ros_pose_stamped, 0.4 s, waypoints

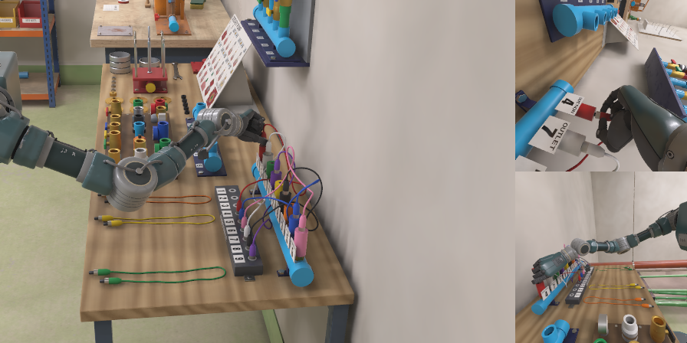R 745 145 148, 87 1 -49, 0 100 2, 0, tips 14 37 104, 18 60 109, 7 45 63, -10 43 56, -22 41 51. Base. Camera 368 -1564 915, 18 88 -44, 98 -18 5
pose: {position: {x: 0.7454, y: 0.1450, z: 0.1482}, orientation: {x: 0.004, y: 0.862, z: 0.011, w: 0.506}}
gripper: {position: 0.0005}
thumb: {thumb_x: 0.0135, thumb_y: 0.0372, thumb_z: 0.1044}
index: {index_x: 0.0179, index_y: 0.0603, index_z: 0.1087}
middle: {middle_x: 0.0067, middle_y: 0.0451, middle_z: 0.0626}
ring: {ring_x: -0.0100, ring_y: 0.0426, ring_z: 0.0560}
little: {little_x: -0.0219, little_y: 0.0414, little_z: 0.0511}
base: {forward: 0.0000, left: 0.0000, turn_left: 0.000}

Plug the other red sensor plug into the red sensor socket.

pose: {position: {x: 0.7486, y: 0.1457, z: 0.1492}, orientation: {x: 0.002, y: 0.866, z: 0.002, w: 0.500}}
gripper: {position: 0.0000}
thumb: {thumb_x: 0.0213, thumb_y: 0.0616, thumb_z: 0.0861}
index: {index_x: 0.0245, index_y: 0.0316, index_z: 0.0861}
middle: {middle_x: 0.0067, middle_y: 0.0444, middle_z: 0.0626}
ring: {ring_x: -0.0102, ring_y: 0.0428, ring_z: 0.0559}
little: {little_x: -0.0214, little_y: 0.0413, little_z: 0.0514}
base: {forward: -0.0002, left: -0.0001, turn_left: -0.001}
